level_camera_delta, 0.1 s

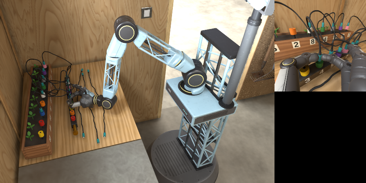R -417 1119 1202, -95 18 26, 27 0 96, 5, tips 0 -16 157, 30 95 176, 0 12 160, -30 95 177. Base. Camera 2073, 1 66 75, 100 -2 0

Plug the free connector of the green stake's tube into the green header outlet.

R500517500500500499495t500524482i500500500m500463469r500499500 B500500500
